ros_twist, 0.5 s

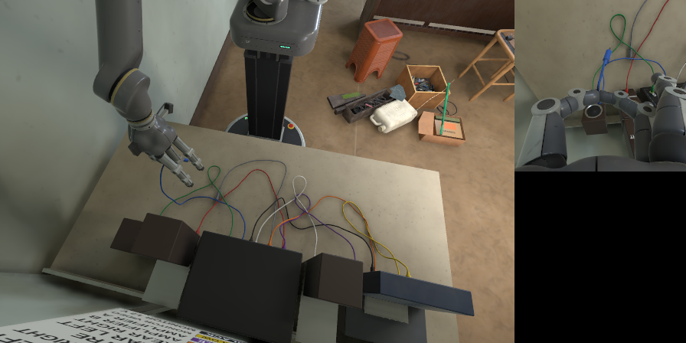R 612 -180 238, 9 0 -100, 19 98 1, 0, tips 0 -12 159, 30 95 176, 0 6 161, -30 95 176. Base. Camera 876 158 863, -42 -10 -90, -22 98 0

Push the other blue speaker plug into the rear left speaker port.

twist: {linear: {x: -0.121, y: -0.075, z: -0.010}, angular: {x: 0.00, y: 0.01, z: -1.09}}
gripper: {position: 0.000}
thumb: {thumb_x: 0.000, thumb_y: 0.000, thumb_z: 0.000}
index: {index_x: 0.000, index_y: 0.000, index_z: 0.000}
middle: {middle_x: 0.000, middle_y: 0.000, middle_z: 0.000}
ring: {ring_x: 0.000, ring_y: 0.000, ring_z: 0.000}
cmd_vel: {linear: {x: 0.000, y: 0.000}, angular: {z: 0.000}}
